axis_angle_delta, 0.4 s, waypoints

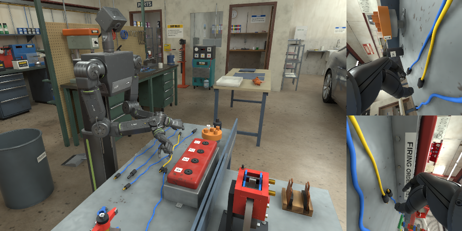R 464 -178 63, 6 -76 -64, 100 3 5, 21, tips 13 16 104, 13 62 105, 5 37 63, -8 33 56, -18 33 50. L 406 190 55, -13 75 -64, -98 -21 -6, 20, tips 13 -17 104, 13 -62 106, 5 -37 63, -9 -33 56, -18 -33 50. Base. Camera 894 -1053 647, -37 86 -35, 92 39 -2

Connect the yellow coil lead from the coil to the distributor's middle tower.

right position: 0.0 0.0 0.0; gripper: 2.0; thumb: 0.0 0.0 0.0; index: 0.0 0.0 0.0; middle: 0.0 0.0 0.0; ring: 0.0 0.0 -0.1; little: 0.1 0.0 0.0
left position: -0.3 1.9 -4.0; rotation: 0.25 0.68 0.69 0.8; gripper: 2.1; thumb: 0.0 0.0 0.0; index: 0.0 0.0 0.0; middle: 0.0 0.0 -0.1; ring: 0.0 0.0 0.0; little: 0.1 0.0 0.0
base: 0.0 0.0 0.0
